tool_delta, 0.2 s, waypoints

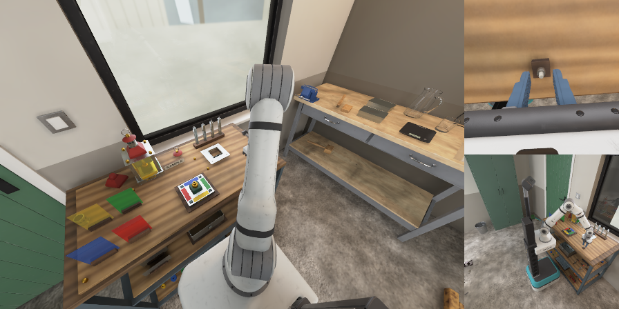R 112 636 596, 0 100 1, 80 0 59, 31. Base. Camera 707, 0 70 72, 100 0 0

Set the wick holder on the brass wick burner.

R498499514 B500500500
